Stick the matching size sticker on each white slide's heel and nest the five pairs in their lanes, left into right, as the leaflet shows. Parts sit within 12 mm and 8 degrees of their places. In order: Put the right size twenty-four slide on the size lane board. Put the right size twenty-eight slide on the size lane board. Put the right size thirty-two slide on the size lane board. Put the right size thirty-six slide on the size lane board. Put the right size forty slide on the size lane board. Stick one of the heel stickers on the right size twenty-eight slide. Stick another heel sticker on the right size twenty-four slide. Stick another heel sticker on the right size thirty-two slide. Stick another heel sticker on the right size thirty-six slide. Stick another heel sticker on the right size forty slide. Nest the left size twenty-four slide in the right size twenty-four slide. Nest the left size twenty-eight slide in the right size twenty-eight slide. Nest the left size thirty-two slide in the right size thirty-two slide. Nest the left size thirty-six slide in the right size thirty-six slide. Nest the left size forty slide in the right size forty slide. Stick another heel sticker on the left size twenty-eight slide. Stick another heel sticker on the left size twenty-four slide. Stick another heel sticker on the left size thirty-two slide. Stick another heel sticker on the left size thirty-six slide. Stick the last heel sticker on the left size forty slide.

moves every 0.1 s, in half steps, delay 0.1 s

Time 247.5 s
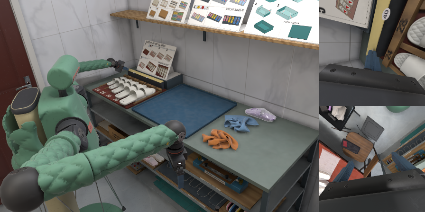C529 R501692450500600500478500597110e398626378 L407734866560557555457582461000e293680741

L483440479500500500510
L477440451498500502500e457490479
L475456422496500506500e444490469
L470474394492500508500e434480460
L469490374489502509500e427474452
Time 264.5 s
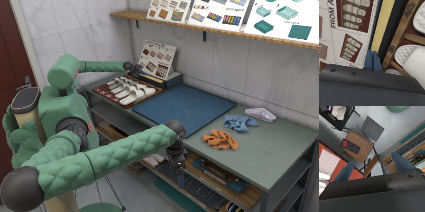C529 R501692450500600500477500597110e398625378 L451726808560558555457581461010e298674743

L409490412489500511500
L403498408489500513500
L399498406487502513500e417476445
L401498406487502513500e423480443
L401500406487500513500e425472439
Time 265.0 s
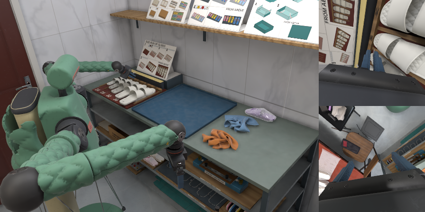C529 R501693450500600500478500597110e399626378 L424723783553570548448571453010e271668726

L411514415489500513500e435472444
L422536427489500511500e447480451
L451558453492500508500e473492474
L473576476e492504494
L489576491e506510506
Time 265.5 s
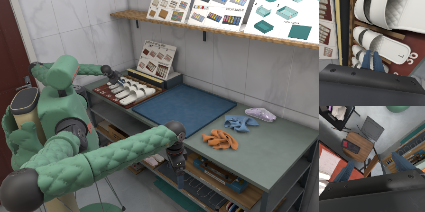C529 R501693449500600500478500597110e399626378 L406732765546578542442562447010e260664716

L496562500e507510510
L498532500
L496508498
hold
hold
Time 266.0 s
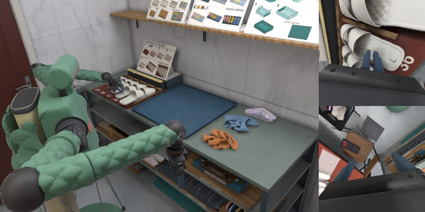C529 R501692450500600500477500597110e399626378 L405743764546579542442562447010e261666717

hold
hold
hold
L498498500
hold
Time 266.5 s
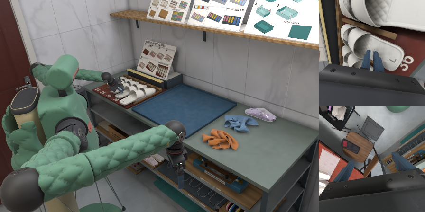C529 R501693450500600500478500597110e399626378 L405743764546579542442562447010e261666717

hold
hold
hold
hold
L492504494491500510500
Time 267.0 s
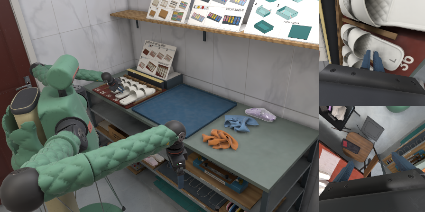C529 R501693450500600500478500597110e399626378 L405743764546579542442562447010e261666717

L487510489483500521500
L487512487476500527500
L487512487472500530500e536482530
L487510489472500530500e542492533
L487508489472500532500e544492535
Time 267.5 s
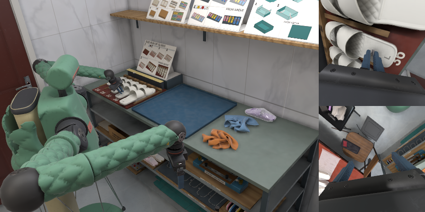C529 R502693450500600500478500597110e399626378 L402746762530592527432540439010e268660722

L487506489472500530500e548498535
L490504491476500527500
L492506494485500517500
L494508496494500508500
L494510496
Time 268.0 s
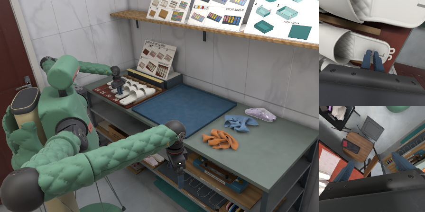C529 R502693450500600500477500597110e399626378 L400749760506600506426508433011e278660730

L494510496
L496506496
L496504496500500502503
hold
hold
